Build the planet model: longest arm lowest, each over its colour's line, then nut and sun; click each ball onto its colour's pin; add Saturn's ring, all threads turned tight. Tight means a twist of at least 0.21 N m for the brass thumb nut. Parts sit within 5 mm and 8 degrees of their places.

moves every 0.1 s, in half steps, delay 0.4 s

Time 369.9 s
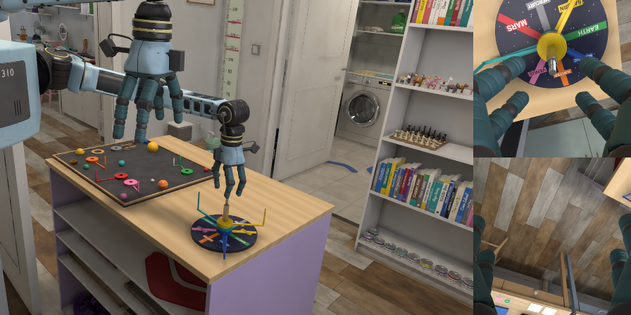C520 R465541404500600500533500594112t519434631i519566631m481566631r481434631e391503393 L503610497501600500544499410046t519531631i519469631m481469631r481531631e440557542

B492504500
B478510500
B465517500
B456521500
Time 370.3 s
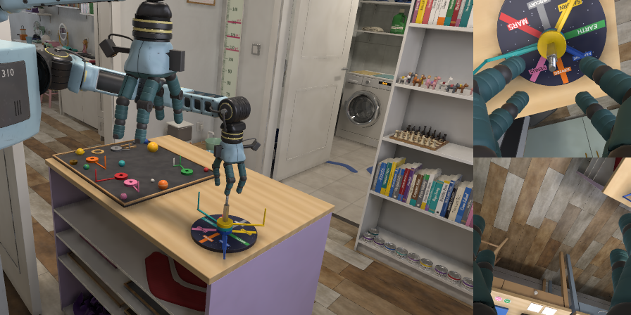C520 R465541404500600500533500594112t519434631i519566631m481566631r481434631e390503393 L503610497501600500544499410046t519531631i519469631m481469631r481531631e440557542

B453522500
B457519500
B468515500
B483508500
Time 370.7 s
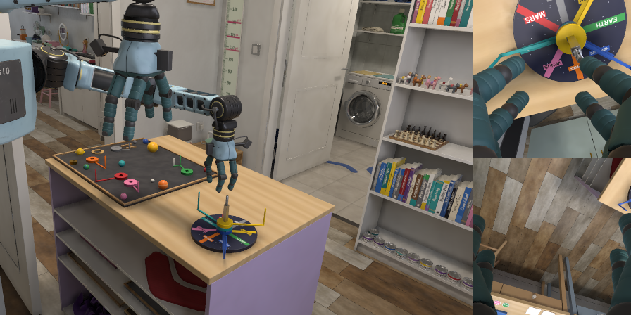C520 R454541414500600500533500594112t519434631i519566631m481566631r481434631e379502403 L493609508501600500544500410046t519531631i519469631m481469631r481531631e429557553

hold
hold
hold
hold
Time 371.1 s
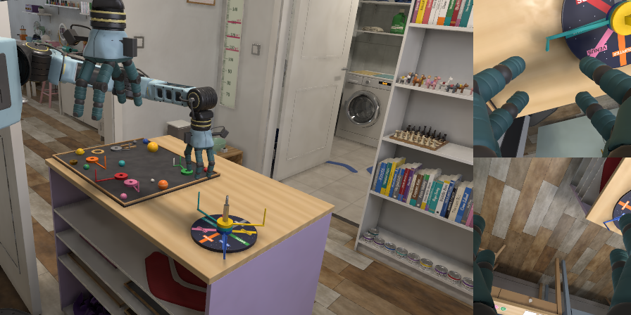C520 R441540427500600500533500594112t519434631i519566631m481566631r481434631e369504415 L480609520501600499544499410046t519531631i519469631m481469631r481531631e418557563

hold
hold
hold
hold
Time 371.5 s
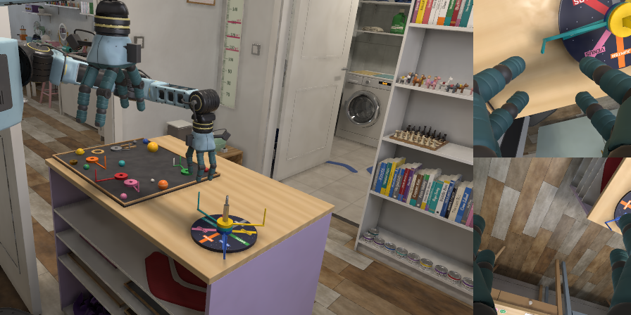C520 R444541425500600500533500594112t519434631i519566631m481566631r481434631e369503414 L482610518501600500544500410046t519531631i519469631m481469631r481531631e418557563

hold
hold
hold
L455504534500480500500
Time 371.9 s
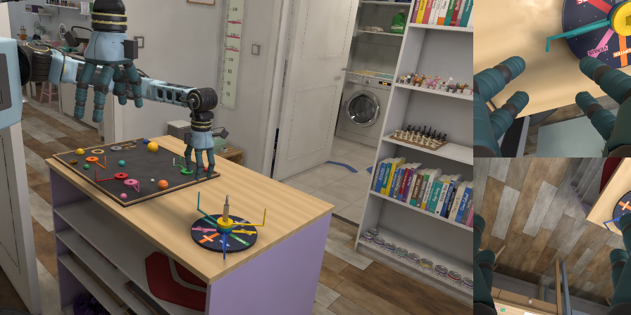C520 R443541425500600500533500594112t519434631i519566631m481566631r481434631e369503414 L481610519501600500544499410046t519531631i519469631m481469631r481531631e418557563

L417512567500462500500
L389516593500450500500
L382518600499446501500
L381518599499444501500
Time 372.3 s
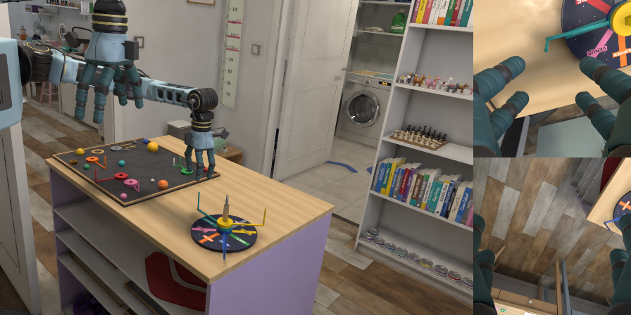C520 R443541425500600500533500594112t519434631i519566631m481566631r481434631e369503414 L480610520501600500547499412046t519531631i519469631m481469631r481531631e417557566

L381518596500444503500
L382516595500444503500
L384516596499446504500
L382518597499446504500
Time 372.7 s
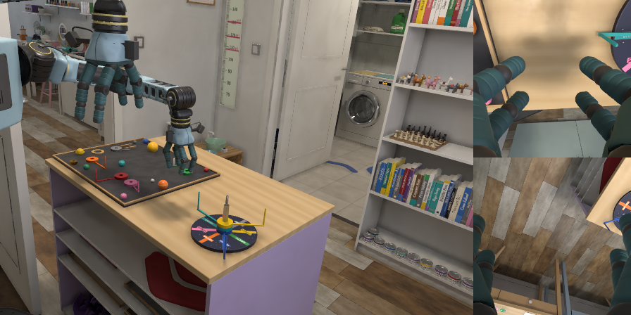C520 R443541426500600500533500594112t519434631i519566631m481566631r481434631e369503414 L457614540503600500576498435046t519531631i519469631m481469631r481531631e402556590

L382518597500446503500
L381518596500444503500
L381516596500444503500e390410518
L382516597499444501500e390416504
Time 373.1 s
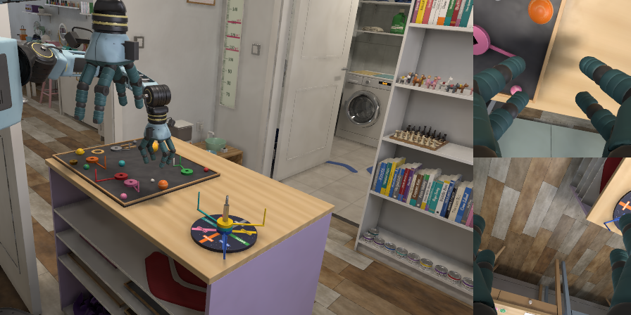C520 R443541425500600500533500594112t519434631i519566631m481566631r481434631e369503414 L440617555502600500592498460046t519531631i519469631m481469631r481531631e383545605

L382516597499444501500e392424493
L382518597499444501500e401428481
L382516595500446503500e411438474
L384516596500446503500e419446471
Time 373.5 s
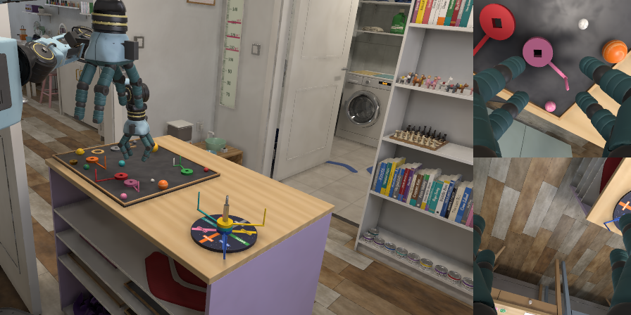C520 R443541425500600500533500594112t519434631i519566631m481566631r481434631e369503414 L416621575502600500600498498046t519531631i519469631m481469631r481531631e362527610

L385516595500446503500e426456470
L384518596500446503500e435466470
L385518595501446501500e446474472
L385518595501446501500e474470475
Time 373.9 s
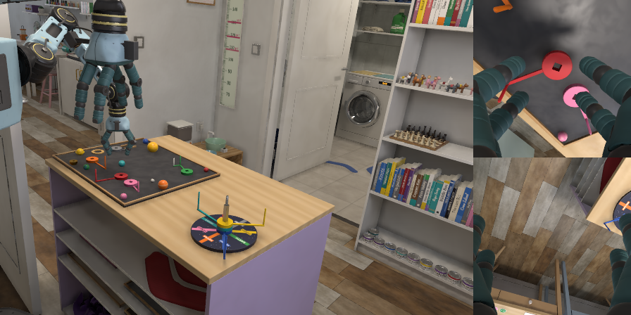C520 R443541425500600500533500594112t519434631i519566631m481566631r481434631e369504415 L395624593501600499595499532046t519531631i519469631m481469631r481531631e344515606

L391516589501448501500e500470483
L424508563501464501500e510478490
L464502532e511490497
hold
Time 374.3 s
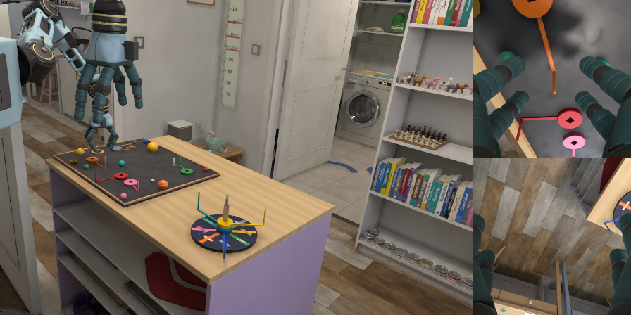C520 R443541425500600500533500594112t519434631i519566631m481566631r481434631e369504415 L377628608501600499581500559046t519531631i519469631m481469631r481531631e334509601

hold
hold
hold
hold
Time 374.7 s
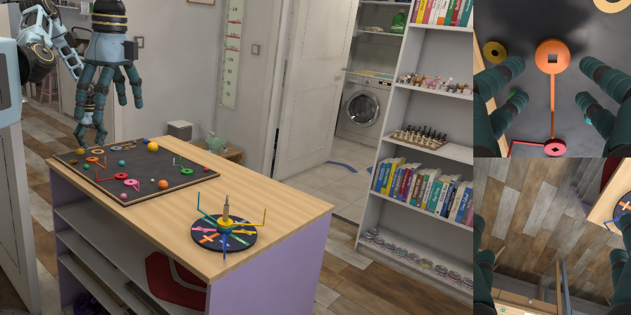C520 R443541425500600500533500594112t519434631i519566631m481566631r481434631e369504415 L368629617501600500571500571046t519531631i519469631m481469631r481531631e335507599

hold
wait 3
L500534497e544514521
L501568499500498500500e578532537
L501584499e587548543
